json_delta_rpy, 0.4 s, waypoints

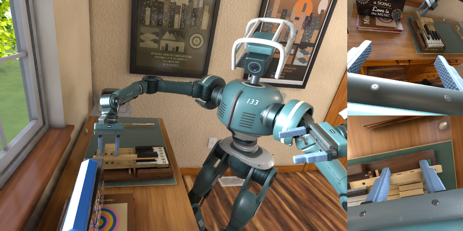R 604 -241 136, 20 37 -91, 88 -47 1, 51. L 299 291 357, 59 -70 -41, -74 -67 9, 110. Base. Camera 919 441 631, -64 -67 -39, -75 65 11

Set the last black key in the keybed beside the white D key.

{"right": {"position": {"x": -0.2, "y": 0.1, "z": -4.1}, "rotation": {"roll": 0.1, "pitch": 0.0, "yaw": 0.1}, "grip": 0.36}, "left": {"position": {"x": 0.2, "y": 0.1, "z": 0.2}}, "base": {"forward": -0.1, "left": -0.1, "turn_left": 0.0}}
